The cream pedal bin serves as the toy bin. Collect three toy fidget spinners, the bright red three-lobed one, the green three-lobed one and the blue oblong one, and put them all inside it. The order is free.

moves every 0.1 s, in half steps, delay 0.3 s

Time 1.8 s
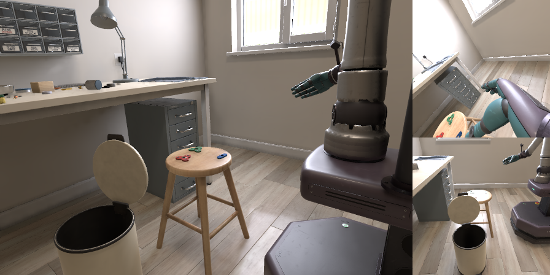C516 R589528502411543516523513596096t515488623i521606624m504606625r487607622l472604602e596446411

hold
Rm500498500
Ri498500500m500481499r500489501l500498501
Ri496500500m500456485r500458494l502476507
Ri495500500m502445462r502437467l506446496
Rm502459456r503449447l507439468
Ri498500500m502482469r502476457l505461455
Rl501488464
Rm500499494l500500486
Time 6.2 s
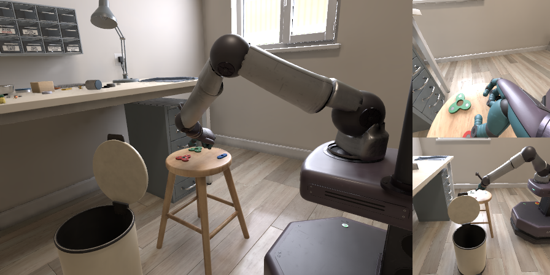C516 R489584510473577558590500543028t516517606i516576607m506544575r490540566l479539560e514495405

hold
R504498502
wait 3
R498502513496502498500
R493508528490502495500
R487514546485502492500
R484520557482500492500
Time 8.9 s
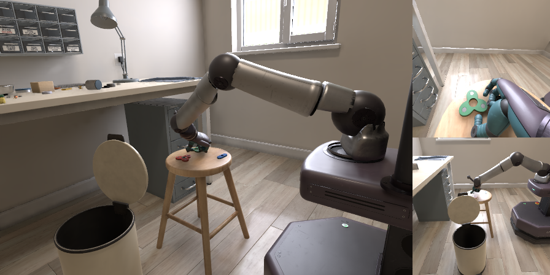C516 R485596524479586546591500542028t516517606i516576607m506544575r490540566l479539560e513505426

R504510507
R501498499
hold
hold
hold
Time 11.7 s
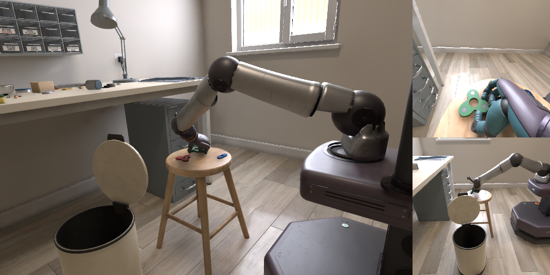C516 R485598526479586546591500542015t518525607i518565608m506544569r490540561l479540555e513506427

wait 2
R503498500m500501498r500501499l500501499
R503496500
R501492499
R502486496t499505497i501490496r499501499
R501474486503498500500t498502498i500493498
R499460472504496502500t498501498i500494498r500501500
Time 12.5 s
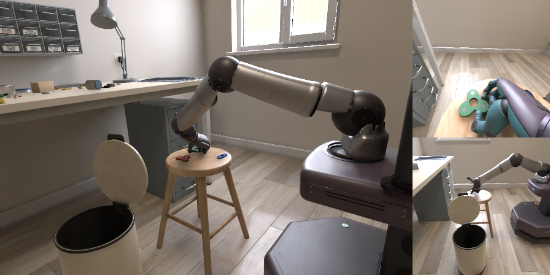C516 R486598526479586546591500542015t518525607i518565608m506545563r490542556l478542551e513506427

R496450450505492503500t499501498i501493497m500500501
R496444429507490502500r500500501l501500501
R493440405508486503500
R490440386510482502500
R488444372511478504500
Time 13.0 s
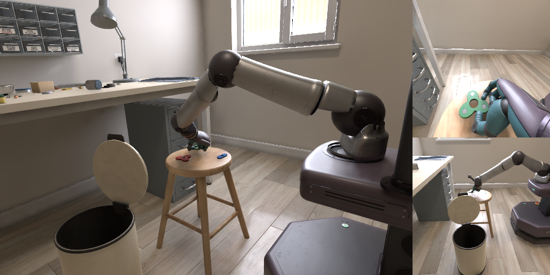C516 R485591520477585547590500544016t517524607i517565609m506545563r490543556l478542551e514499418

R486448366511478504500
R483454363511476504500e537454376
R480460363511476504500e543464379
R477466363510474502500e543484368
R473470361510474502500e545504358
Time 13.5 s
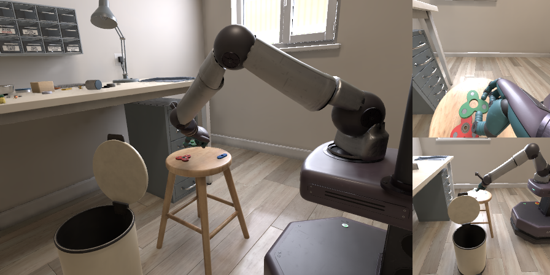C516 R482581499470582549584498555016t517524607i518565608m506545564r490542557l479542552e517489399

R467474361510472502500e549512363
R463478362508472501500e552520369
R460484364508470501500
R453492365507468499500
R444502370503464497500
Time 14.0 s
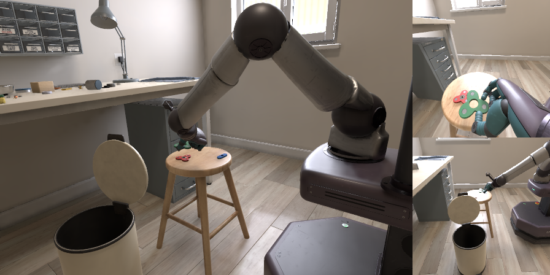C516 R477574471459577549573495569016t517524607i518565608m506545564r490542557l479542552e526486372

R435512376502462496500
R425524388499460493500
R416538398496460490500
R405552413492458485500
R400564429490458482500t500503498
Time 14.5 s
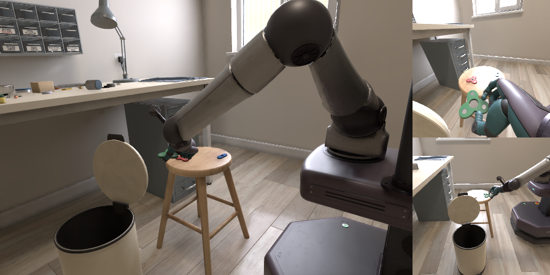C516 R466573444450576541555491583016t517524607i518565608m506545564r490542557l479542552e536489353

R395574448488456481500
R395584462486458481500t500504498i501493497e434532564
R397588477486458481500i501492497r500500499l500500499e427536581
R400592487484460479500t500505497i502491496m500500499e427542589
R414586496488464481500t500506497i502490496r500501499e432548587
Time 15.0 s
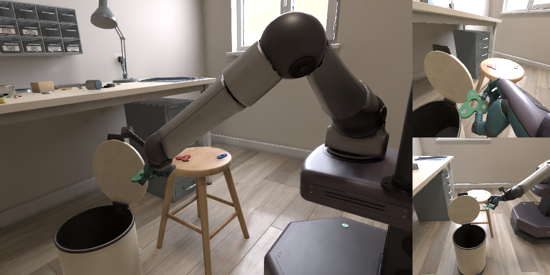C516 R447584427449583523528491596016t517524607i518565608m506545564r490542557l479542552e532494354

R425576502490468482500i502489495e443548580
R443562505491476487500e455544567
R458548507494482490500t499507496e467536553
R476530506496488496500
Rt499505497i501491496
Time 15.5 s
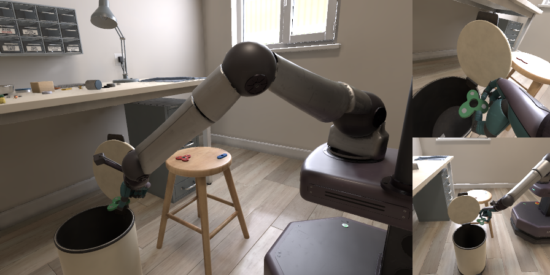C516 R428602422458591503501498600015t518524607i518565609m506545563r490543556l478542551e518503370

Rt499502497i501493497
R500500500t499501498i501494498
Ri501493497m500500501
Rr500499501l500500501
Ri501494497
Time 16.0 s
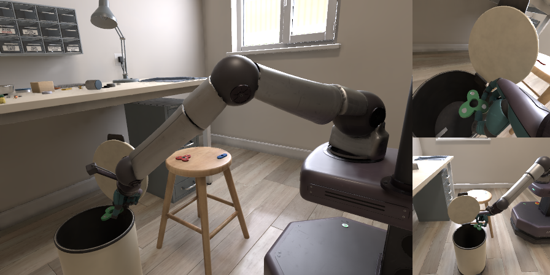C516 R423609423462593497493501600016t517524607i517565609m506545563r490543556l478542551e514507377

hold
R500496500
hold
hold
R501498499
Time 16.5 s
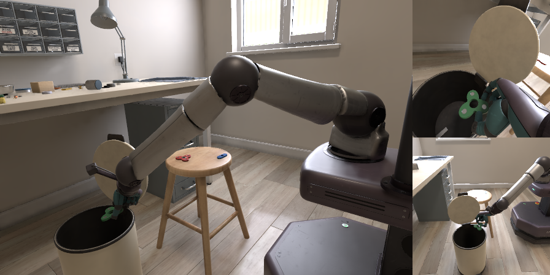C516 R423609423462593497493501600016t517524607i517565608m506545564r490542557l478542552e514507377

hold
R501498499
hold
R496502501500498500500
R487510503500494497500
R474522507502488496500
R461536510500482494500
R451550514501476492500
R443566513501472489500
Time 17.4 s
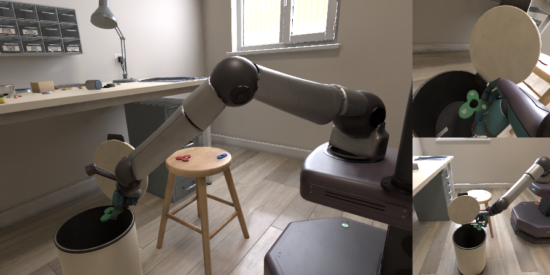C516 R421610423463593496491501600016t517524607i518565608m506545564r490542557l478542552e512509379

R441580518501468489500t500503498
R441592518499464487500t500504498i501493497
R448594519499464490500t500505498i501492497r500501499l501500499
R456590517499464493500t500505497i502491496m500500499
R468578515500470497500t500506496i502490495
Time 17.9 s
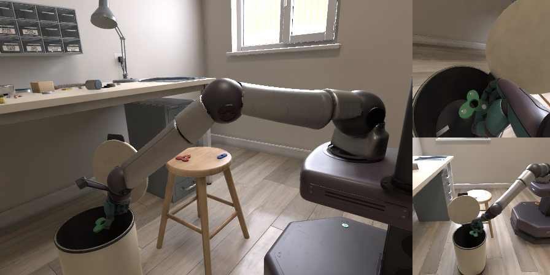C516 R412621425470595491476501597016t517524607i518565608m506545564r490542557l478542552e508521388

R477566513500474500500t499507496i502489495
R484550509500480500500
R490536506501486501500
R496520504501490501500t499505497i501491496
R499510501t499502497i501493497
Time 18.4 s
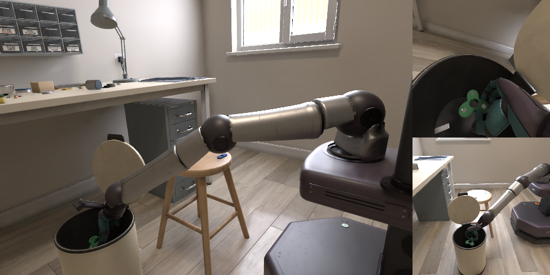C516 R403640428479597485453503588015t518525607i518565609m506545563r490543556l479542551e507547404

Rt499501498i501494498
R500500500499500501500i501493497m500500501
Rr500500501l500500501
Ri501494497
Ri501496498
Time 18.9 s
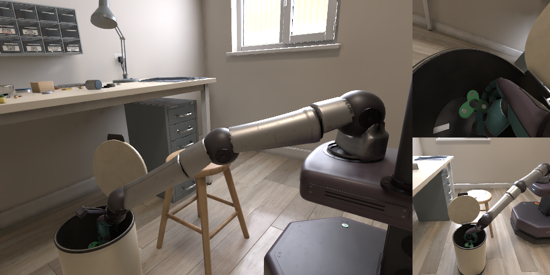C516 R402644429479597484448503585016t517524607i517565609m506545563r490543556l479542551e508552406

Rt500501500i500499500r500500499l500500499
Rt500499500i500501500
Rt500496500i500503500
Rt499494500i499506500
Rt499493500i499511499m500499504r500500503l501499504
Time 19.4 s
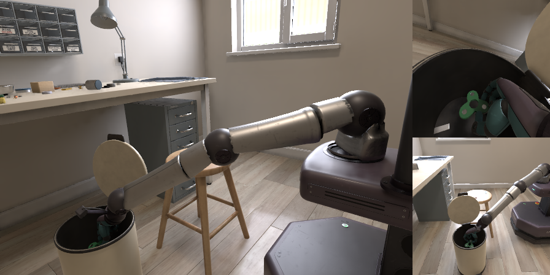C516 R402644429479596484448503586016t517524607i517565609m506545564r490543557l478542551e508552406

Rt499497499i499509499m500499507r500499504l500499503
Rm500499507r500498507l501498506
Rm500500506l500500503
Rr499500503l500500503
R503496500r500500502l500500502
